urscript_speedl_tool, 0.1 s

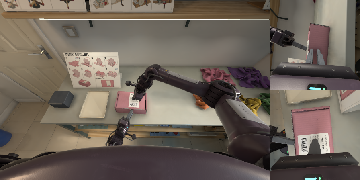R -10 616 363, -34 94 4, 8 -1 100, 0. L -25 653 269, 41 16 90, -1 99 -17, 12. Base. Head 0 54. Camera 1561, 0 82 58, 100 0 0

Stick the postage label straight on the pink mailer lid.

speedl(in_tool([0.000, -0.092, 0.004, 0.00, 0.00, 0.00]), a=5) # right
rq_move(249) # right
speedl(in_tool([0.000, 0.000, 0.000, 0.00, 0.00, 0.00]), a=5) # left
rq_move(227) # left
set_base([0.000, 0.000, 0.00])
set_head([0.00, 0.00])
